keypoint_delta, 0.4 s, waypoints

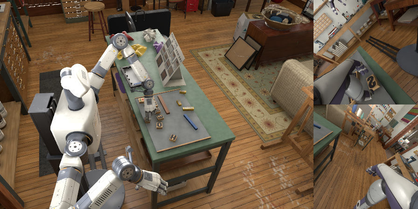R 4 979 482, 0 100 0, 100 0 7, 96, tips 15 -12 123, 21 106 124, 4 106 125, -13 107 122, -28 104 102. L -27 1189 1098, 0 100 0, -16 0 99, 51, tips 15 -14 124, 24 -80 125, 7 -80 125, -10 -40 66, -21 -39 60. Base. Camera 1249, 2 70 71, 100 -3 0

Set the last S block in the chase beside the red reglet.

L499525499503501488498501511t500494500i500506500m500506500r500500499l499500500
